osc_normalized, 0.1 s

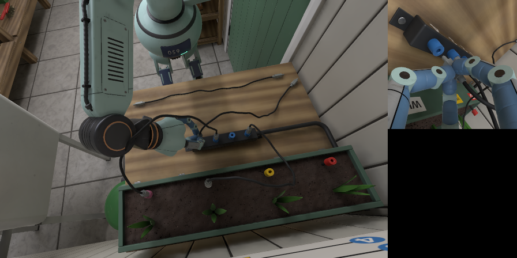R 563 -46 873, -9 62 -78, -11 77 63, 1, tips 0 -5 141, 11 2 144, -10 1 145. Base. Camera 747 -68 1353, -40 4 -92, 28 96 -8

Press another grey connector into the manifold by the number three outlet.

[0.000, 0.000, 0.000, 0.000, 0.000, 0.000, 0.85, 0.000, 0.000, 0.000, 0.000, 0.000, 0.000, 0.000, 0.000, 0.000, 0.000, 0.000, 0.000]
